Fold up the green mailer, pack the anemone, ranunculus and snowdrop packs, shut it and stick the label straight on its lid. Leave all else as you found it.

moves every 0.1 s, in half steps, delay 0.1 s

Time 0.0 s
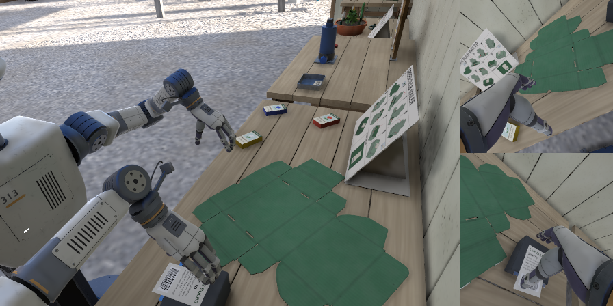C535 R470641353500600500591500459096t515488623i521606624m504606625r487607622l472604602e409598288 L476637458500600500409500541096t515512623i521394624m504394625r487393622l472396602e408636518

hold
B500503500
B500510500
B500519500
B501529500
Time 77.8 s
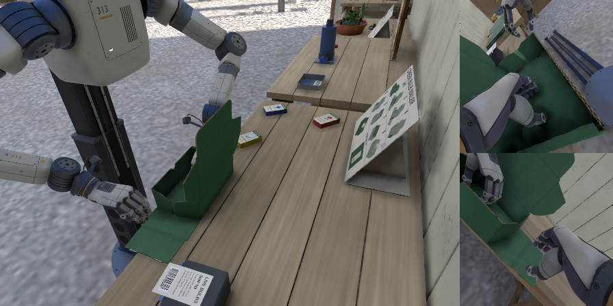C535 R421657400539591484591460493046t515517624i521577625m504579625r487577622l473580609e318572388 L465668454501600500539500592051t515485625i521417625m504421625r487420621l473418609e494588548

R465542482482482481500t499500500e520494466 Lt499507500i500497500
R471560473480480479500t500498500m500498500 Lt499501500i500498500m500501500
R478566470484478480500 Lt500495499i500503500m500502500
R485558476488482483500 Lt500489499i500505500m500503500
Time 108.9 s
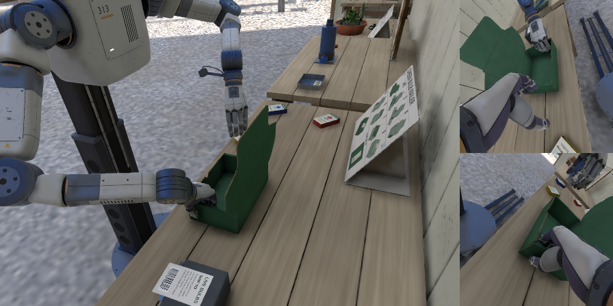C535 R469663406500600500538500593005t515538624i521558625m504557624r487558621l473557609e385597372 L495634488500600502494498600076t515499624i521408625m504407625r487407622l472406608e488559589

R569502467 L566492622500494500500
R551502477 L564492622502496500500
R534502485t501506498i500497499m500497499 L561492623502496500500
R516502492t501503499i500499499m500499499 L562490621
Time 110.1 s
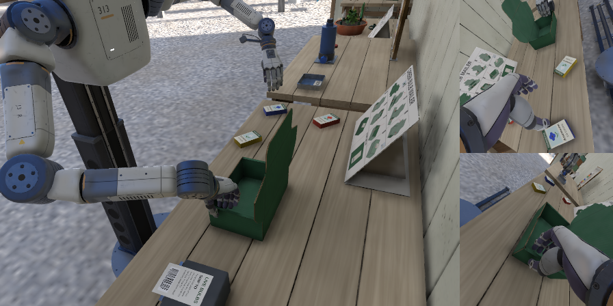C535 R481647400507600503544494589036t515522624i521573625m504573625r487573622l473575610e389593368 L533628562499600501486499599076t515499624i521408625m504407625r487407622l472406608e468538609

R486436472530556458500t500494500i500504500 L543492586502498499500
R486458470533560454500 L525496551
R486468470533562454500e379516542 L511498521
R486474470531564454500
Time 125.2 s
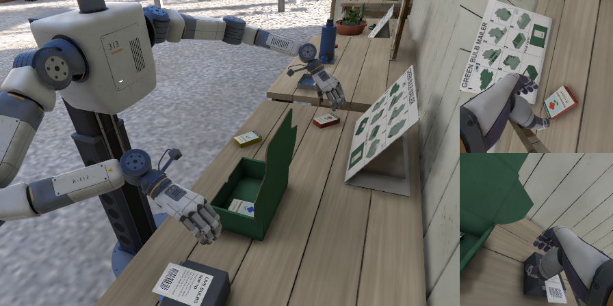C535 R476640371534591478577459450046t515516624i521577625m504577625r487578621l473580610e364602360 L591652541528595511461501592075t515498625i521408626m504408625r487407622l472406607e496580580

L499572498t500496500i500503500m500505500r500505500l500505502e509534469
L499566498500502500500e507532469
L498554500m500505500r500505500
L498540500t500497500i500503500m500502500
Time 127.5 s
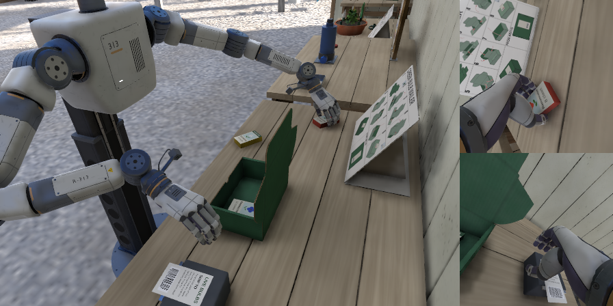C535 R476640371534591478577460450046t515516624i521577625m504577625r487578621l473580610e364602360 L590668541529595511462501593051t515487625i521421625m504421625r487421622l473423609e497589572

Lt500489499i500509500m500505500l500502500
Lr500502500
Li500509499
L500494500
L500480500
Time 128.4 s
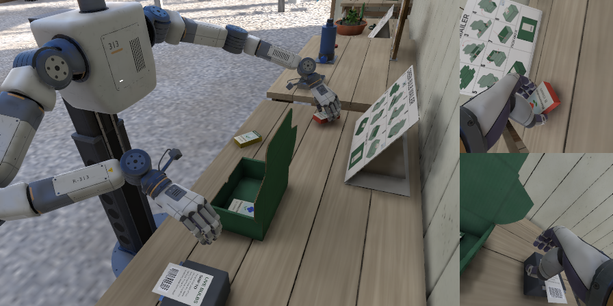C535 R476640371534591478577459450046t515516624i521577625m504577625r487578621l473580610e364602360 L590661541529595511462500593051t515488625i521422625m504422626r487422622l473425609e497585576

hold
L502500500
hold
L499490498
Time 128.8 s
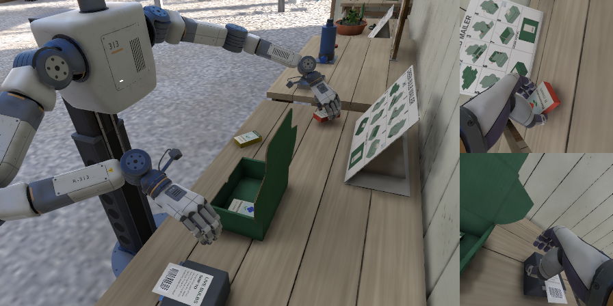C535 R476640371534591478577460450046t515516624i521577625m504577625r487578621l473580610e364602360 L590661541528595511462500593051t515488625i521422625m504422626r487422622l473425609e497585576

L488454489500508500500
L474416478500514500500e490450543
L453396456500520500500e483436554
L429404436500524500500
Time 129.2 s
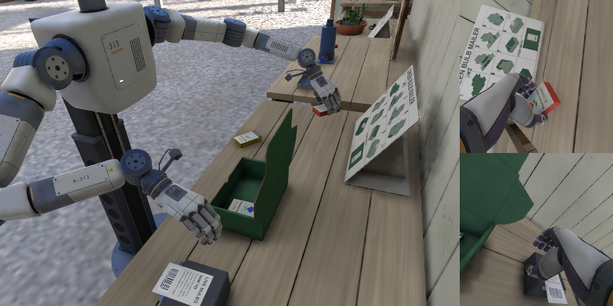C535 R476640371534591478577460450046t515516624i521577625m504577625r487578621l473580610e364602360 L586648536530595509470500595051t515488625i521422625m504422626r487422622l473425609e495577583

L409440417500524500500
L397472404500522502500
L391494396500522502500
L391496396500520502500
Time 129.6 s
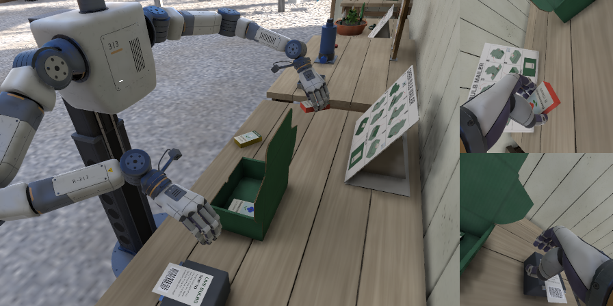C535 R476640371534591478577460450046t515516624i521577625m504577625r487578621l473580610e364602360 L567640518530595505485500599051t515488625i521422625m504422626r487422622l473425609e490572590

L390498398500520502500e500494502
L389498396498520501500e508496492
L389498396498522500500
L391498396500522500500
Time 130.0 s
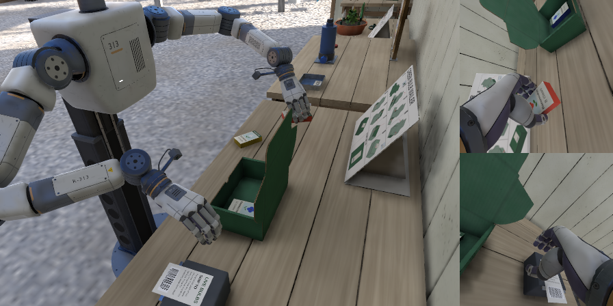C535 R476640371534591478577459450046t515516624i521577625m504577625r487578621l473580610e364602360 L545639497531595500499500600051t515488625i521422625m504422626r487422622l473425609e491571589

L396498393500522500500
L405500387500522502500
L418504378500522502500e547526423
L430506369500524502500
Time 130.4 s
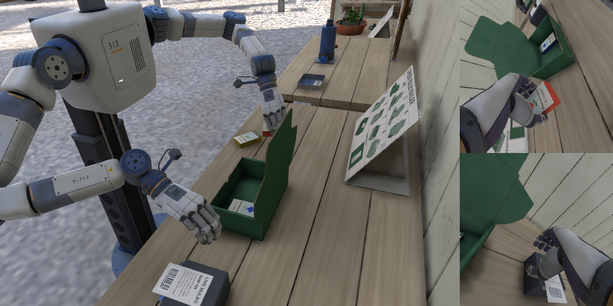C535 R476640372534591478577460450046t515516624i521577625m504577625r487578621l473580610e364602360 L525639474530595495515500599051t515488625i521422625m504422626r487422622l473425609e498576578

L439506365500526500500
L444506364500526500500
L445510368498526500500
L445518374498524500500e522524378
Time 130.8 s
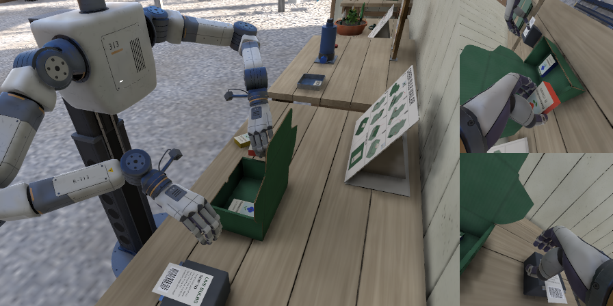C535 R476640371534591478577460450046t515516624i521577625m504577625r487578621l473580610e364602360 L514641447529595490532500595051t515488625i521422625m504422626r487422622l473425609e507582555

L457546402500520500500
L472572434500514500500
L486588470
L496584491
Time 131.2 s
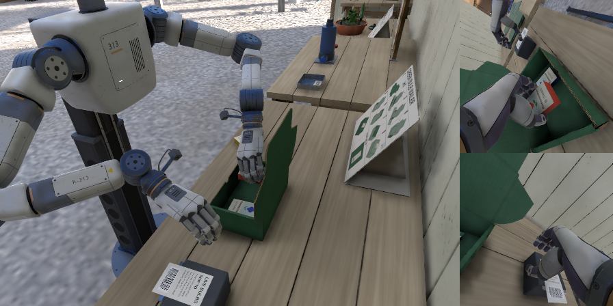C535 R476640371534591478577460450046t515516624i521577625m504577625r487578621l473580610e364602360 L507653432527595488542500591051t515488625i521422625m504422626r487422622l473425609e507589539

L500572500
L500558500
L500544502
L500530502
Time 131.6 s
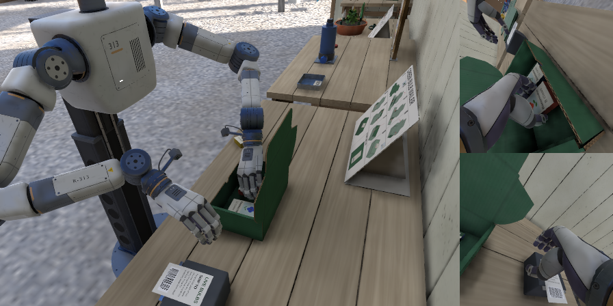C535 R476640371534591478577460450046t515516624i521577625m504577625r487578621l473580610e364602360 L507666432527595487541500591051t515488625i521422625m504422626r487422622l473425609e505595537

L500516502
hold
hold
hold
hold
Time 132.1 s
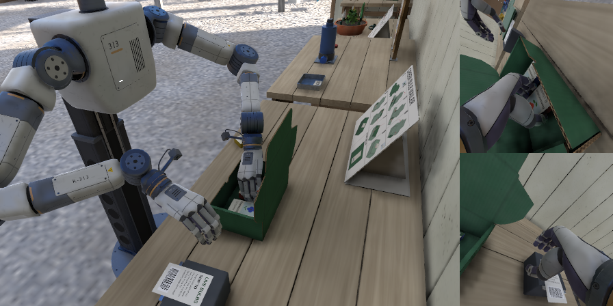C535 R476640371534591478577460450046t515516624i521577625m504577625r487578621l473580610e364602360 L507667432527595487541500591051t515489624i521422625m504422626r487422622l473425609e504596537

Lt500492499i500504499m500502499
Lt500498500i500501500m500501500r500501500
Lt500501500i500498500m500498500r500498500l500498500
Lt500503500i500496500m500496500r500496500l500496500
Lt500506500i500492500m500491500r500491500l500491500
Lt500507500i500491500m500492500r500492500l500488500
Lt500503500i500491500
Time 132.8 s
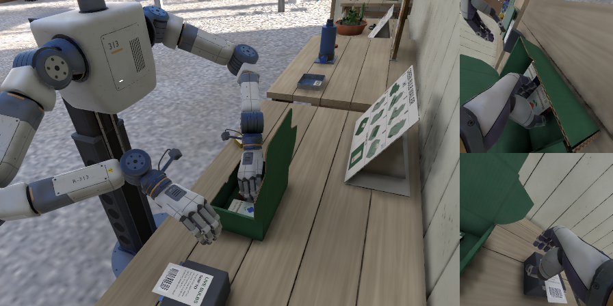C535 R476640371534591478577460450046t515516624i521577625m504577625r487578621l473580610e364602360 L507668432527595487541500591062t515493625i521417625m504416626r487416622l473418610e504596537

Lt500499500i501494500
L500500498i501496500l500499500
L500498498
L500484500t500504500i500494500m500495500r500495500l500495498
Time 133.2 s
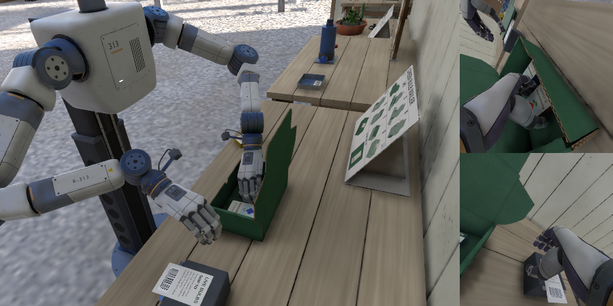C535 R476640371534591478577460450046t515516624i521577625m504577625r487578621l473580610e364602360 L507668432527595487541500591068t515494625i521409625m504412626r487413622l473411609e504596537

L498446500t500505500i500497500e515470508
L499408506500498500500i499500500
L499386522500492502500
L499396549501484506500i500502500r500499500
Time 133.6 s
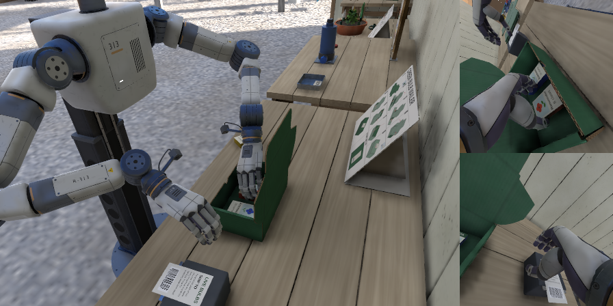C535 R476640371534591478577460450046t515516624i521577625m504577625r487578621l473580610e364602360 L507655433528595487541500591076t515498625i521407625m504408626r487408622l473409608e507589541

L498430588500470510500
L499472619499458514500
L499500635500452516500
L499506637500452516500
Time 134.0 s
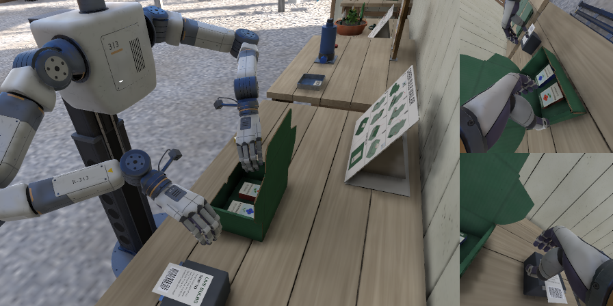C535 R476640371534591478577460450046t515516624i521577625m504577625r487578621l473580610e364602360 L507643451523597492519503598076t515499625i521408625m504408626r487407622l473409608e503586562

L499508637500452516500
L499508635498454516500e435468620
L500508633498454516500e430456613
L500508633500454516500
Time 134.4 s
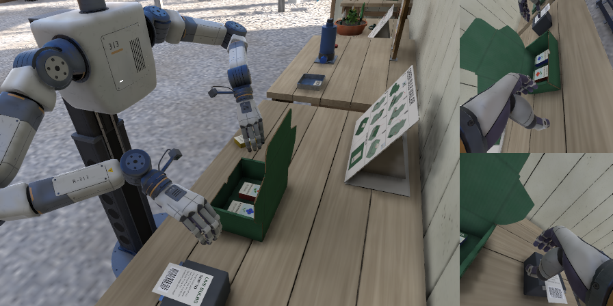C535 R476640371534591478577460450046t515516624i521577625m504577625r487578621l473580610e364602360 L506645478514599497486505599076t515499625i521408625m504408626r487407622l473409608e490580587

L499508637500452516500
L500508631500454516500
L501506611501462515500
L499504582500472510500
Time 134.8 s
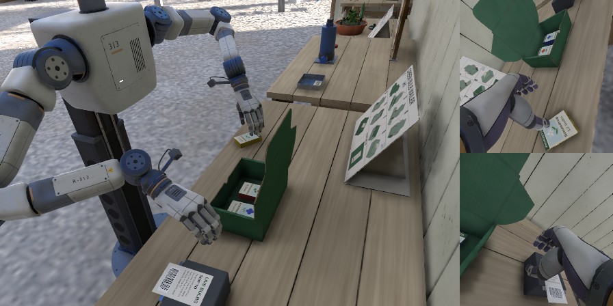C535 R476640371534591478577459450046t515516624i521577625m504577625r487578621l473580610e364602360 L505646505503600499455502590076t515499625i521408625m504408626r487407622l473409608e475568604

L500502543501484506500
L501502515
hold
hold
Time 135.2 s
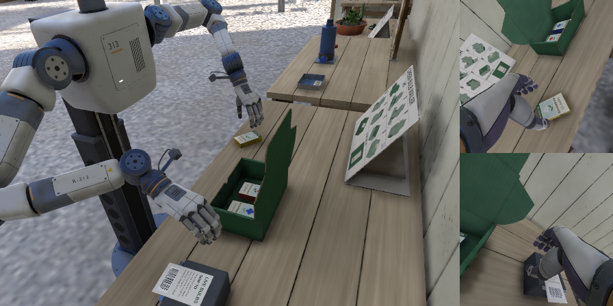C535 R476640371534591478577460450046t515516624i521577625m504577625r487578621l473580610e364602360 L505647513499600499447500585076t515499625i521408625m504408626r487407622l473409608e471565606

L500526500500504498500
L500550500500506498500
L500570500500508500500
L500572500500508500500t500496500i500506500m500505500r500504500l499503501
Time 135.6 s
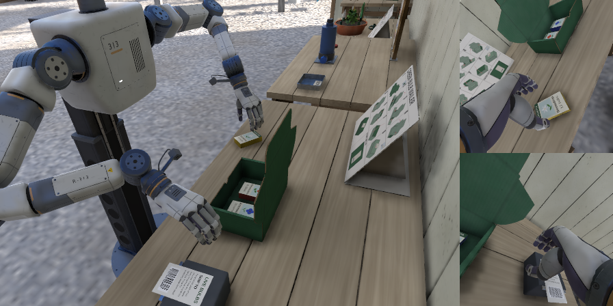C535 R476640371534591478577459450046t515516624i521577625m504577625r487578621l473580610e364602360 L505653513500600499449500586076t515499625i521408625m504408626r487407622l473409608e473569605

L500564500500506500500
L500552500500504500500t500496500m500505500r500504500
L500540500t500499500m500500499r500503500
L500528500t500494500i500504500m500501499
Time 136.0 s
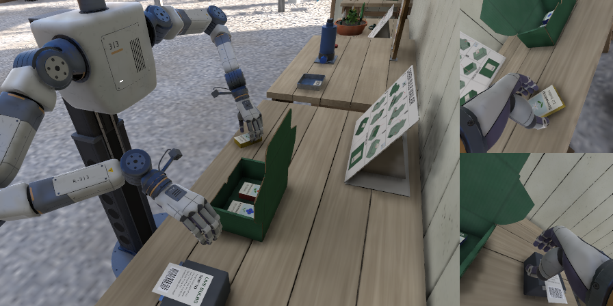C535 R476640371534591478577460450046t515516624i521577625m504577625r487578621l473580610e364602360 L505665513500600499453500588067t515495625i521414625m504413626r487411622l473414610e475574602

L500516502t500499500i500501500m500501500
Lt500494500i500503500m500503500
Lt500501500i500498500m500501500l499496499
Lt500496500i500505500m500505500r500505500l500500499
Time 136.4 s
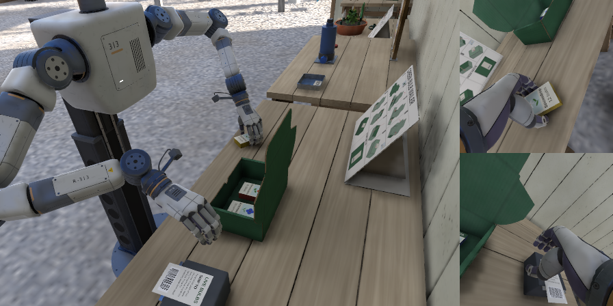C535 R476640371534591478577460450046t515516624i521577625m504577625r487578621l473580610e364602360 L505668513500600500453500588061t515491625i521416625m504414625r487413622l473414610e476575602

Lt500496500i500505500m500505500l500501499
Lm500505500r500505500l500503500
Lt500496500i500505500m500505500r500505500l500504500
Lt500501500i499500500m500505500r500505500l500505500
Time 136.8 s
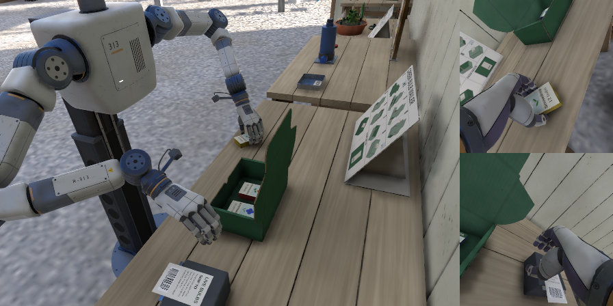C535 R476640371534591478577460450046t515516624i521577625m504577625r487578621l473580610e364602360 L505668513500600500453500588054t515489625i521420625m504419625r487418622l473415609e476575602

Lt500499500i500501500m500499500r500506500l500507500
Lt500493500i500502500m500499500r500504500
Lt500487499i500505500m500500499r500501500
Li500505500m500503500r501502499
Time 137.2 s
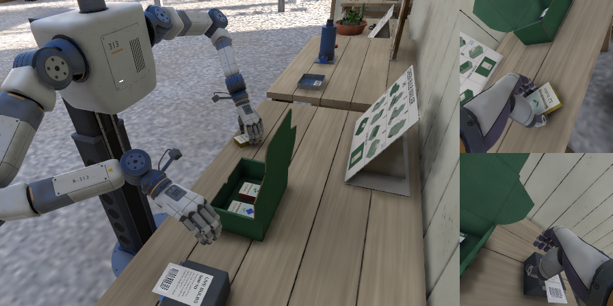C535 R476640371534591478577460450046t515516624i521577625m504577625r487578621l473580610e364602360 L505668513500600500453500588053t515489625i521421625m504420625r487422622l473422609e476575602

Lt500488498i500507499l500502500
Li500508499m500504500
hold
L500496498
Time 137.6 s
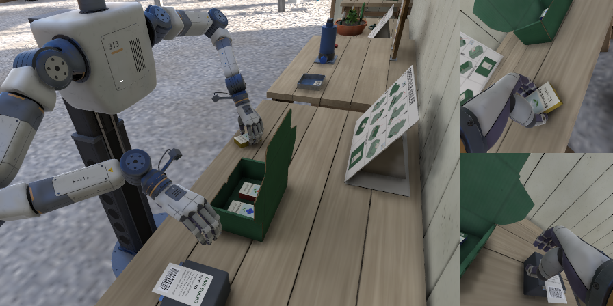C535 R476640371534591478577460450046t515516624i521577625m504577625r487578621l473580610e364602360 L505668513500600500453500588051t516488624i521422625m504421625r488422621l473423609e476575602

L500484500r500502500
L500472500
L500464500
L500464500
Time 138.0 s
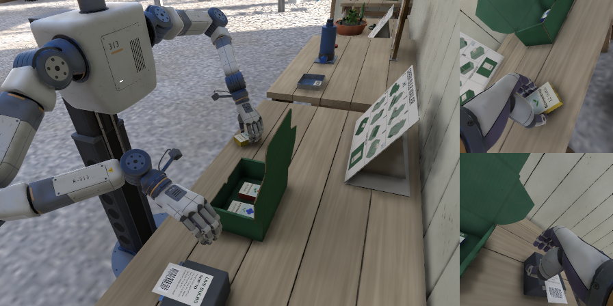C535 R476640371534591478577460450046t515516624i521577625m504577625r487578621l473580610e364602360 L505665513500600499453500588051t516488624i521422625m504421625r488422622l473424609e475573603

L500476500
L500490500
hold
hold
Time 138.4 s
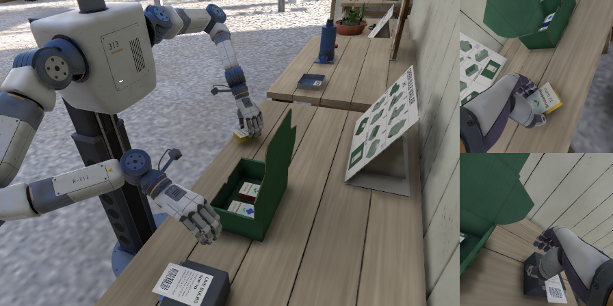C535 R476640371534591478577460450046t515516624i521577625m504577625r487578621l473580610e364602360 L505660513500600499453500588051t516488624i521422625m504421625r488422622l473424609e474571604

L509456486500494500500
L518412467500486500500
L519394435500480500500
L512412404500476500500e554530453
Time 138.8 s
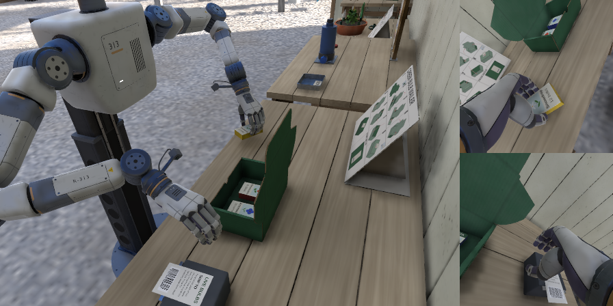C535 R476640372534591478577459450046t515516624i521577625m504577625r487578621l473580610e364602360 L507650509500600499447500585051t515488624i521422625m504421625r488422622l473424609e476570603

L503446373500472500500e583562417
L496478357500470500500
L491498348500470500500
L487502345500472500500
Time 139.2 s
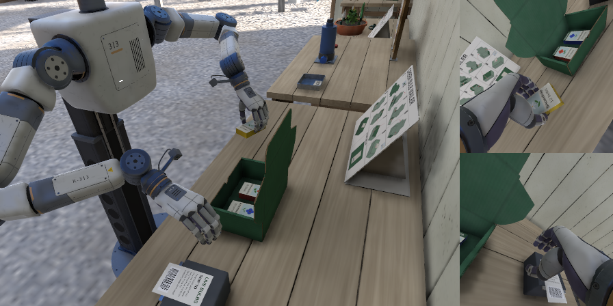C535 R476640371534591478577460450046t515516624i521577625m504577625r487578621l473580610e364602360 L508640484499600499432500573051t515488624i521422625m504421625r488422622l473424609e493585581

L485502346500472500500e558578325
L485502346500472498500e541562318
L487502347500472498500e523548314
L486504349500472500500e503538320
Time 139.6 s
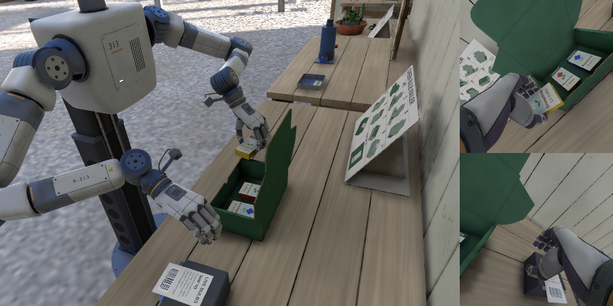C535 R476640371534591478577460450046t515516624i521577625m504577625r487578621l473580610e364602360 L506641453500600499419500558051t515488624i521422625m504421625r488422622l473424609e502599546

L487510353500474500500e488528331
L486522367500476498500e474522350
L489550407499484498500e468524400
L493574451498490500500e470528452
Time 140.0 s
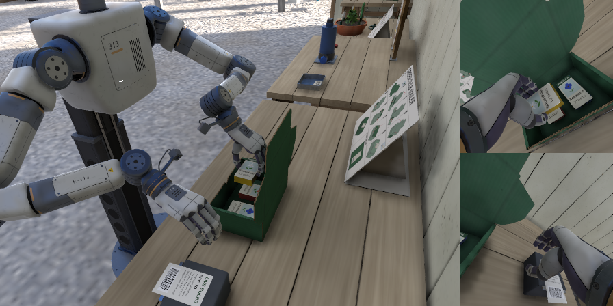C535 R476640371534591478577460450046t515516624i521577625m504577625r487578621l473580610e364602360 L503644425500600500410500543051t515488624i521422625m504421625r488422622l473424609e498604516

L499580485
L500568498
L500548502
L500532502
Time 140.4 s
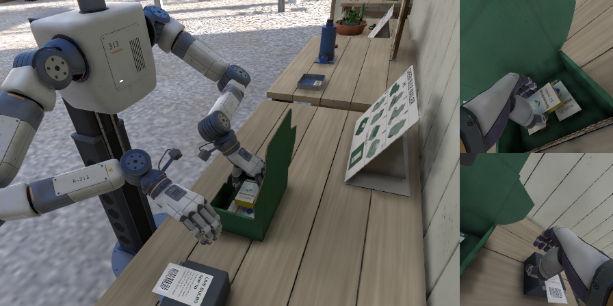C535 R476640372534591478577460450046t515516624i521577625m504577625r487578621l473580610e364602360 L503658422500600499409500540051t515488624i521422625m504421625r488422622l473424609e494609515

L500516500
hold
hold
hold
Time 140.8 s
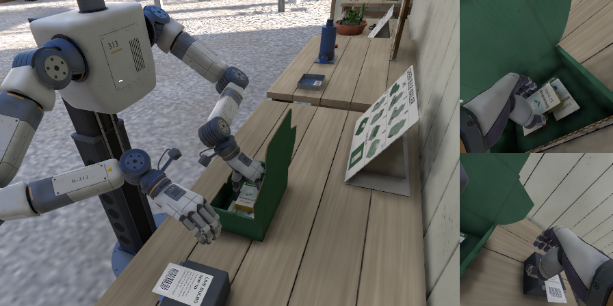C535 R476640372534591478577459450046t515516624i521577625m504577625r487578621l473580610e364602360 L503660421500600499409501541051t515488624i521422625m504422625r488422622l473424609e493609515

Lt500494500i500503500m500501500r500501500
L500508502t500499500i500499500m500499500r500499500
Lt500502500i500498500m500498500r500498500l500498500
Lt500504500i500496500m500496500r500496500l500495500
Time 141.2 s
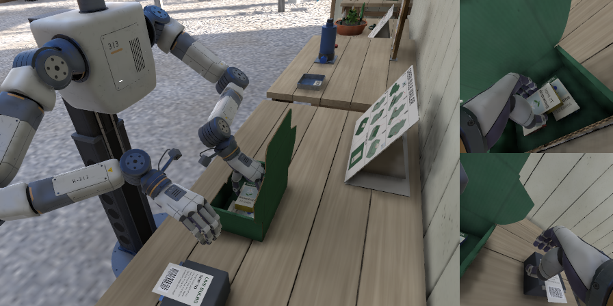C535 R476640371534591478577459450046t515516624i521577625m504577625r487578621l473580610e364602360 L503661421500600499409500541053t515489624i521420625m504421625r488421622l473424609e493610515

Lt500507500i500492500m500492500r500491500l500488500
Ll500491500
Lt500502500i500496500
Ll500497499
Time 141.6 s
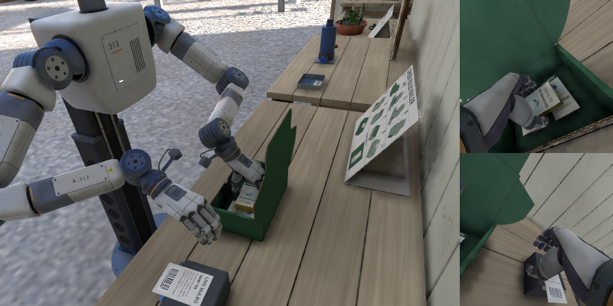C535 R476640371534591478577460450046t515516624i521577625m504577625r487578621l473580610e364602360 L503661422500600499409500541067t515495624i521413625m504413625r488413622l473413610e493610515

R501494502498488501500t500497500i500503500m500503500r500503500l500503500
R505480505491466504500 L502498500
R509466506485448505500 L500470502500502498500
R512458509483436504500 L498426508500506498500e525470508
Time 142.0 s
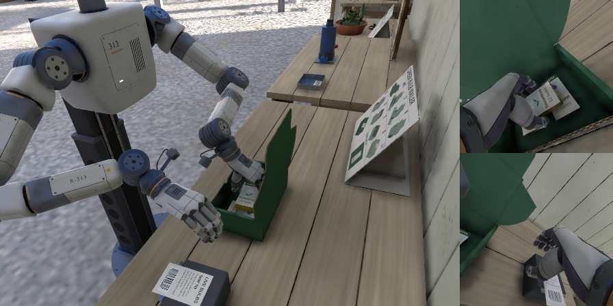C535 R477638372536591479584459464051t515514624i521580625m504580625r487580621l473582610e362594356 L503661422500600499409500541067t515494624i521413625m504412625r488412622l473410609e494609515

R514456511482430506500 L502400517501524496500t500493500i500505500m500505500r500505500l500507500e541452528
R513456513482428506500 L509400531500554492500e551440563
R512458511483436504500 L514420538500568490500i500505500m500505500r500505500
R510464509487446503500 L513442534500562490500t500496500i500502500m500501500r500503500
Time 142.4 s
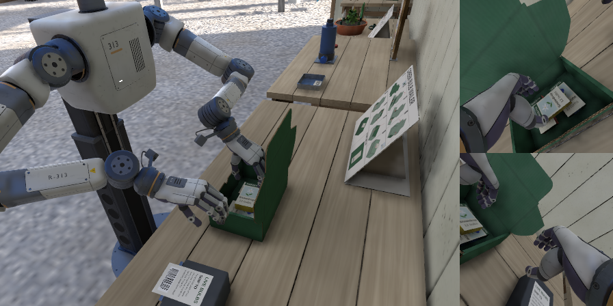C535 R480629375540590486591461511052t515513624i521580625m504580625r487581621l473582610e362578350 L504643426504600499421504561057t515489624i521417625m504417625r488417622l473417609e502599525

R509470506489454504500 L510460527500552492500t501486499i500507500m500504500
R510474502489460504500 L509468523500548492500t500495500i500503500m500502500
R510474502489462504500 L511468521500548492500t500503500i500501500
R509474506489460504500 L513466524500550492500i500498500
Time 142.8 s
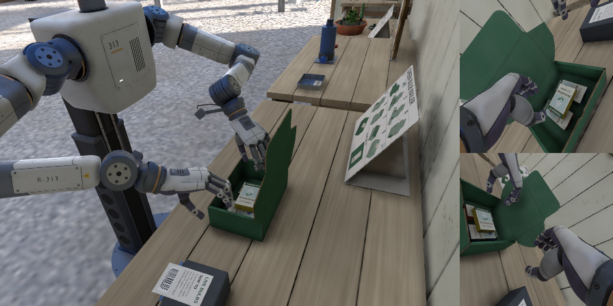C535 R482623376542590490584465541052t515513624i521580625m504580625r487581621l473582610e365570348 L506634431510599497449508586044t516480624i521422625m504420625r488419622l473417609e506591537

R508474508491458504500 L512466526500550492500e517448551
R510474509489454504500 L514464528500554492500
R517468508487444503500 L519458533500566490500
R522468509485436505500e563516494 L524450537501576488500
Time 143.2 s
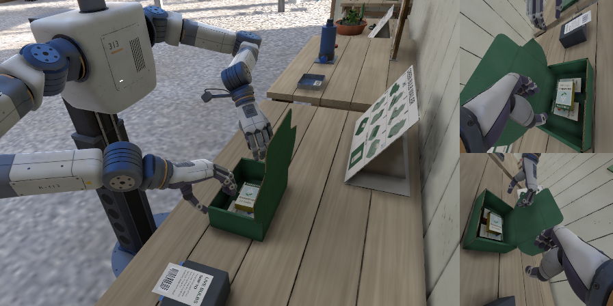C535 R483618377541591496569472567052t515513624i521580625m504580625r487581621l473582610e370571347 L509627436514599492484510598052t515487624i521420625m504420625r488419622l473417609e509580548

R528470511485434505500 L533452536501576488500
R531474509485436503500 L537452535498574489500
R535482508485438503500 L543456535498572489500
R540486505485436503500 L546454533499576487500
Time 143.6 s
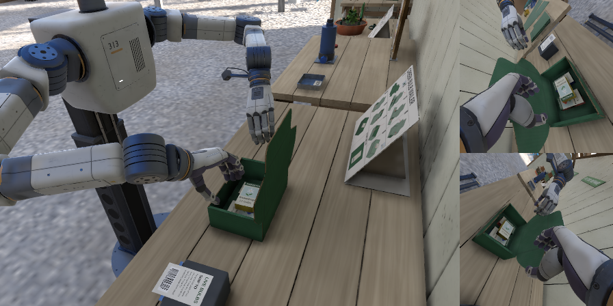C535 R489612379540592504534481592052t515513624i521580625m504580625r487581621l473582610e387575347 L515617443517597484535509593052t515487624i521420625m504420625r488419622l473417609e510572554

R546490505485432503500 L550458530501582488500
R551490504485430505500e629494526 L556464525501586488500e511488451
R552496506483430504500e633484535 L560478514498588489500e513486425
R552500506483428504500e633468546 L565494503498588489500
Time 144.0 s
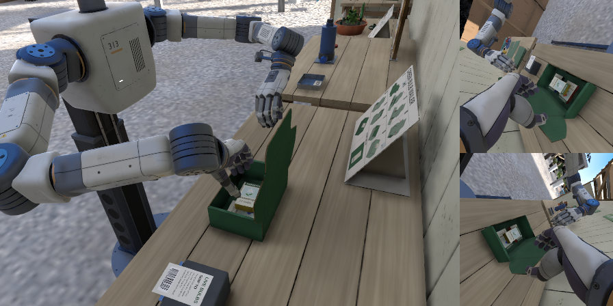C535 R498610381534593512488492599052t515513624i521580625m504580625r487581621l473582610e412575352 L526609449514596475579504561052t515487624i521420625m504420625r488419622l473417609e512570546

R544524506485440503500 L555526494500570492500
R534552506489458502500 L539562491501548494500
R518568504491480502500 L520578494503524497500
R505562503496496501500 L505570497502506499500
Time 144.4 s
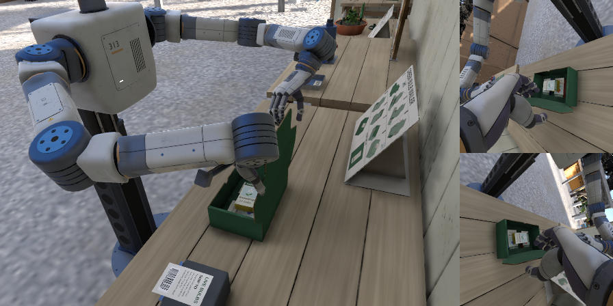C535 R506616382527595516453499588052t515513624i521580625m504580625r487581621l473582610e429574361 L535616448506595469598501522052t515487624i521420625m504420625r488419622l473417609e512572530

R500540502 L498542500
R498518501 L498520501
hold
hold
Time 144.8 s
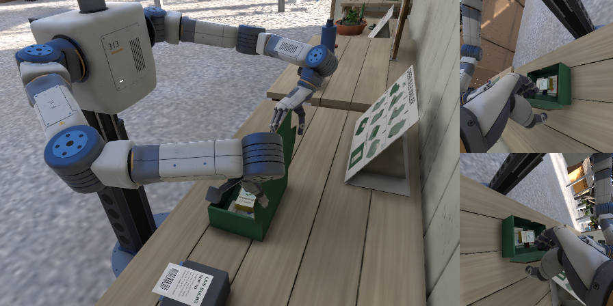C535 R506623383527595514453500588052t515513624i521580625m504580625r487581621l473582610e428577361 L535624448506595470598500521052t515487624i521420625m504420625r488419622l473417609e512575529

L500500500
hold
hold
R501502504500514500500 L497502497500484500500
R502506511500532500500 L491506496500466500500e501502541
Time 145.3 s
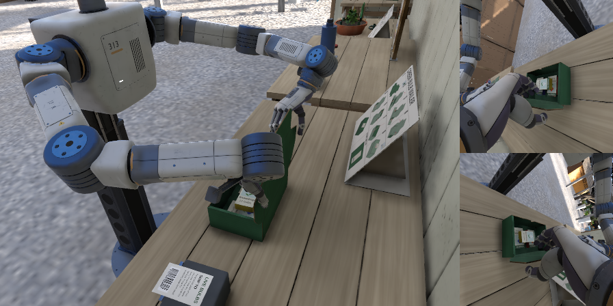C535 R506623383528595513455500590052t515513624i521580625m504580625r487581621l473582610e428577361 L535624448507595471597500525052t515487624i521420625m504420625r488419622l473417609e512575530

R494506515500542500500 L484506496500454500500
R488502518500544500500 L480502499500454500500
R484500517500548500500e439504471 L477500501500450500500
R485500521500554500500e435496470 L474500498500446500500
